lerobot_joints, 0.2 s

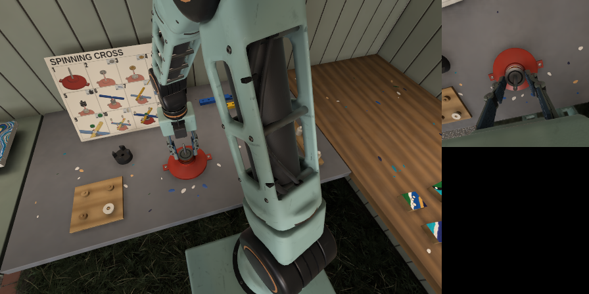R joints -18 22 -2 122 1 37 16, 413 118 74, -1 0 -100, 0 -100 0, 51. Torso joints 370. Base. Camera -9 115 647, 57 -16 -81, -28 -96 0
{"j1.pos": -18.5, "j2.pos": 22.1, "j3.pos": -1.7, "j4.pos": 121.6, "j5.pos": 1.3, "j6.pos": 36.7, "j7.pos": 16.0, "grip.pos": 37, "t1.pos": 369.7, "forward.pos": 0.0, "left.pos": 0.0, "turn_left.pos": 0.0}

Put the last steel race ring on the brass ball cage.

{"j1.pos": -18.4, "j2.pos": 22.4, "j3.pos": -1.7, "j4.pos": 121.6, "j5.pos": 1.3, "j6.pos": 36.3, "j7.pos": 16.0, "grip.pos": 30, "t1.pos": 369.7, "forward.pos": 0.0, "left.pos": 0.0, "turn_left.pos": 0.0}
